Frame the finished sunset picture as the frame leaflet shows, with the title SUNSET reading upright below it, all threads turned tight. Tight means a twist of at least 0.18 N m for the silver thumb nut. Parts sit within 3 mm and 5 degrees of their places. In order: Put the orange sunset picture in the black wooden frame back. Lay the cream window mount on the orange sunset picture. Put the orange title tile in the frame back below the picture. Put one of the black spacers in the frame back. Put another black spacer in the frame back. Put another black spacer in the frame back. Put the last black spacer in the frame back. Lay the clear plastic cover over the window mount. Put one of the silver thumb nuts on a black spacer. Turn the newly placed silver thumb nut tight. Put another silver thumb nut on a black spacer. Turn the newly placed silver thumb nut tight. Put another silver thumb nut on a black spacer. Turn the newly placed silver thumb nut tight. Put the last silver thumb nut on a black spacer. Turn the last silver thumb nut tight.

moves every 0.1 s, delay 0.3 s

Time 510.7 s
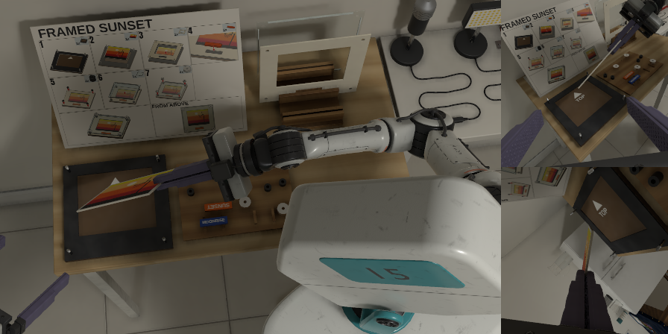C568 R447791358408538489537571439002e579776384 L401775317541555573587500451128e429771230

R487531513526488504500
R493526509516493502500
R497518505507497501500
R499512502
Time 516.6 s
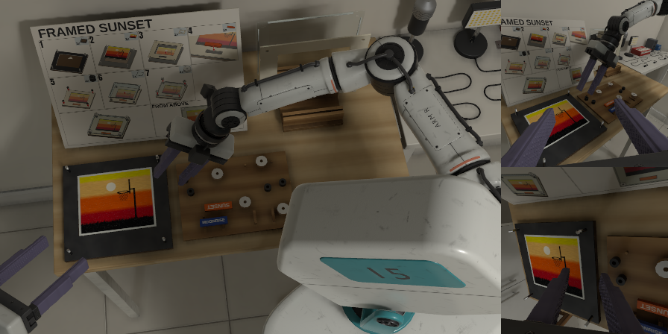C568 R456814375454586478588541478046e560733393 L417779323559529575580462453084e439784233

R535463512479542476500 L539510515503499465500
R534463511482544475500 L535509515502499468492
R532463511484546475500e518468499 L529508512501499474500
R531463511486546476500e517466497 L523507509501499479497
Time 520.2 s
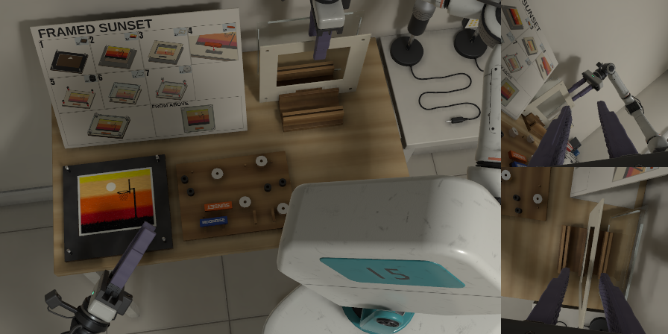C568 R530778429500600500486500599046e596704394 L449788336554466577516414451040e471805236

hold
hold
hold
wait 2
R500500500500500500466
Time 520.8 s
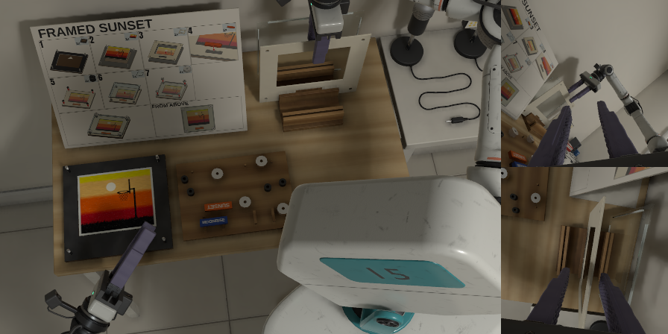C568 R530780429500600500486500599046e596704394 L449788336554466577516414451040e471805236

hold
hold
hold
hold
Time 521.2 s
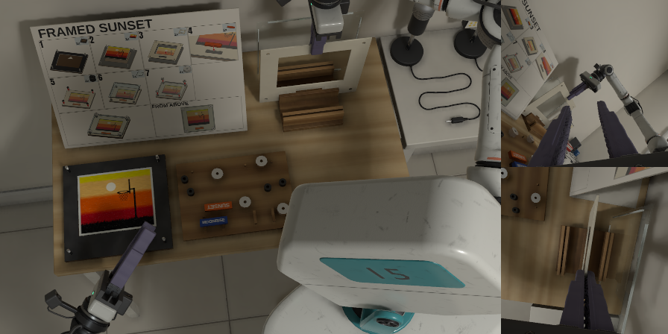C568 R530780429500600500486500599002e596704394 L449788336554466577516414451040e471805236

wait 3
R500499500
R500496500
R500491500
R500482500e499490496
R500475499
R499472494499501501500
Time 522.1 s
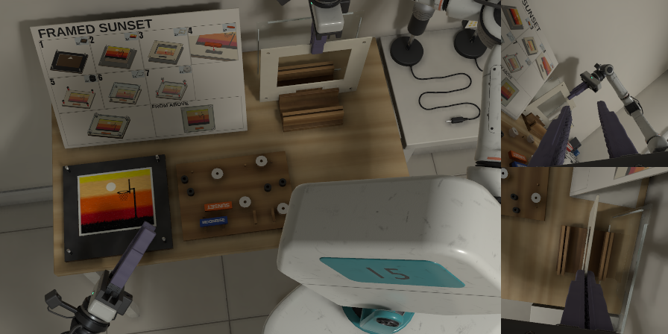C568 R530778429500600500486500599002e596704394 L449788336554466577516414451040e471805236

R499473487496502503500
R499480474491505506500
R497489461487508508500
R493496451484510511500 L500500500
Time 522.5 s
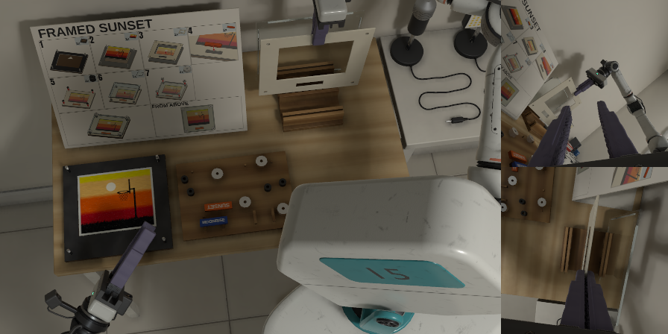C568 R529767427498600497488502599002e597700392 L449788336554466577516414451040e471805236

R488500446482511513500e530510498
R481503446481511514500e525512499
R472505449481511514500e517515501
R464506454481509514500
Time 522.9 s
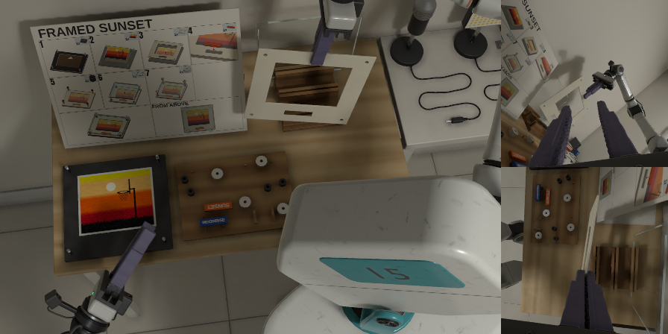C568 R526764407480595478500523597002e608702391 L449788336554466577516414451040e471805236

R458506460480507514500
R453506468479505513500
R450506476479503513500
R449505485478501512500e465526513
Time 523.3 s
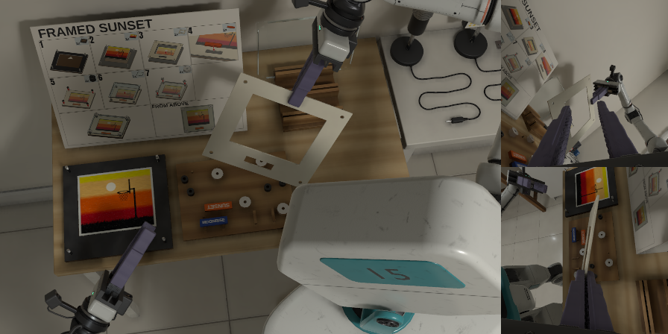C568 R512766387458580457505550587002e612709392 L449788336554466577516414451040e471805236

R452503493478498511500e458533512
R459501499480496510500e457540509
R467500503483496508500e460542505
R478499503487497505500e470532500
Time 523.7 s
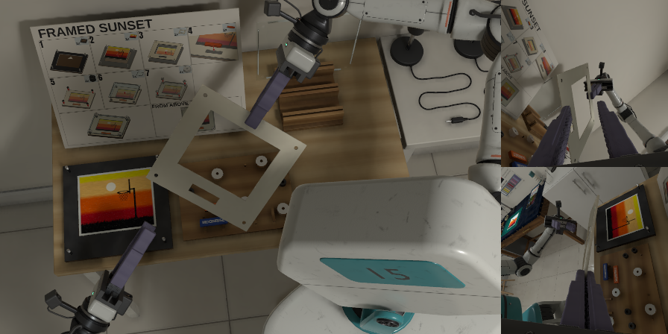C568 R491768379446554435495575566002e597721398 L449788336554466577516414451040e471805236

R488500502492498503500e480519499
R494500501e492509499
hold
hold
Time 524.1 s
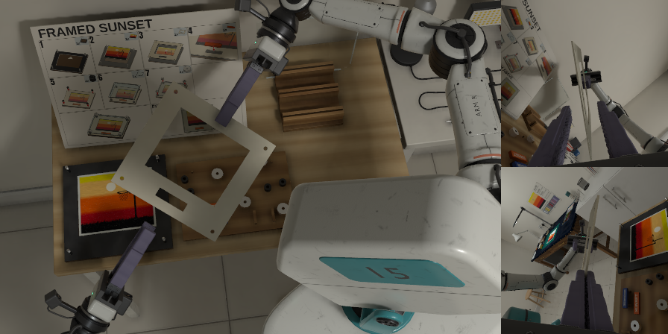C568 R481768381447535423485586549002e583735399 L449788336554466577516414451040e471805236

hold
L502499503
L505497507
L509494513
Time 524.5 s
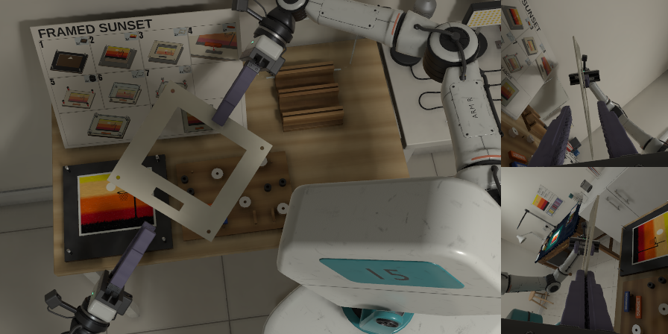C568 R480768381446535423485586549002e583735399 L449788336554466577516414451040e471806236

L511492517
L512492518
L511493516
L508494512
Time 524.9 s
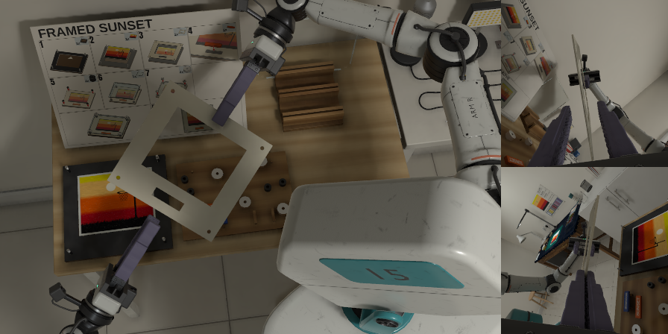C568 R480768381446535423485586549002e583735399 L453785341554466577516414451040e472806238

L504497507
L502499503
hold
hold
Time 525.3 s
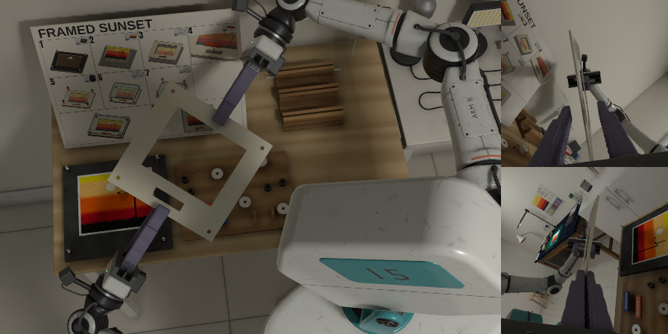C568 R480768381446535423485586549002e583735399 L456783346554466577516414451040e473807241

L500500500500500500460
hold
hold
hold
hold
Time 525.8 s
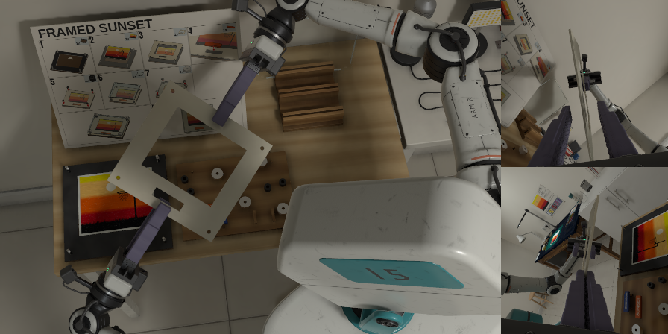C568 R480768381446535423485586549002e583735399 L456783346554466577516414451035e473807241

hold
hold
hold
R500500500500500500528
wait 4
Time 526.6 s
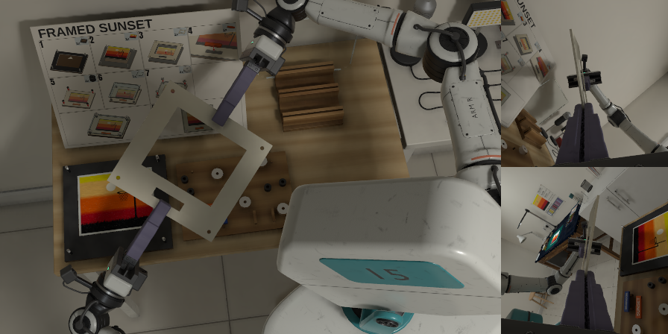C568 R480768381446535423484586549002e583735399 L456783346554466577516414451002e473807241

hold
hold
hold
R502499502
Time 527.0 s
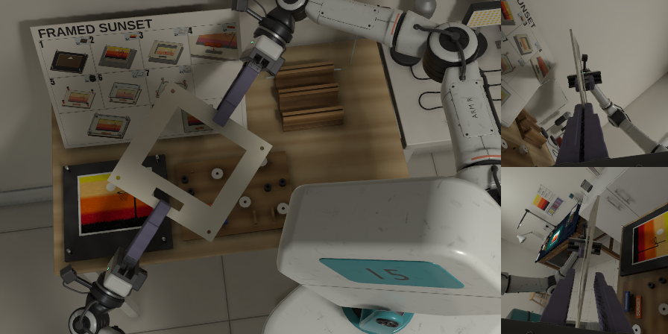C568 R480768381446535423484586549030e583735399 L456783346554466577516414451002e473807241

R505497507
R508497512501500502508e507505499 L498501500499499499500
R512500516504501507500e515512500 L496502499498498498500
R511510514509503515540e527522499 L492506498495494497500
R503521508515504523540e531534496 L486509498491490496500
R493529500522505528540e531543491 L480513497488487494500
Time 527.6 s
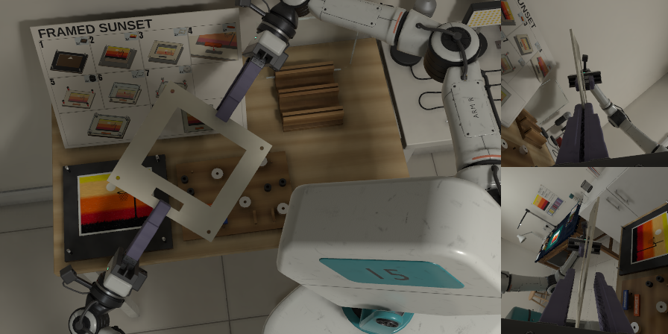C568 R483766384445534423482585550030e586737399 L456783346553466578516414452002e473806240

R483535494529505530540e527541488 L474517496485484493500
R480533492533506528539 L472519495483482492500e514497473
R482526492534506523500 L471520494483481492500
R489518494528505516500 L471520493483481492500
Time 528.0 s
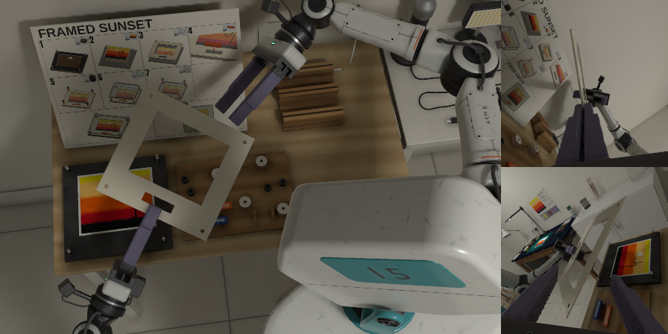C568 R482777386429531436461557572099e599754396 L449788345537476590516406469002e478806230

R496510497519504509500 L470520492483481492500
R500505499510502505500 L473521492485483492500
L478523493487485493500
R500501500 L483523495490489495500
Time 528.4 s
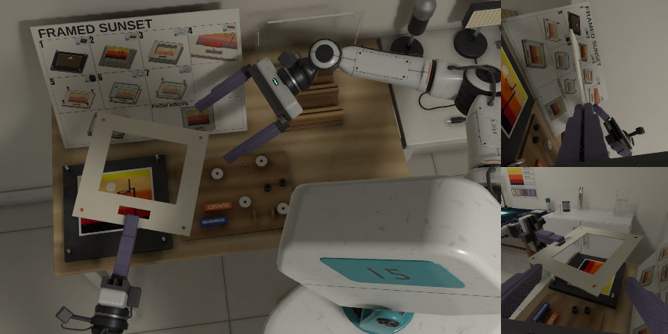C568 R476787384416532457457506590128e606760392 L436797343508499600509400499002e480802218

L489521497494493497500
L494518498497496498500
L498513499
L500507500
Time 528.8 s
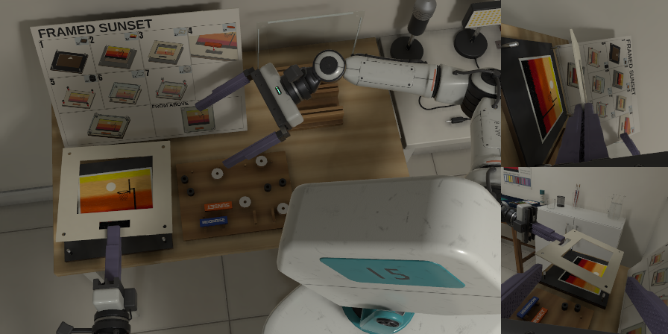C568 R476788383414532460458500591128e607760392 L427806340489517598499401517002e477799212

L500502500
hold
hold
hold
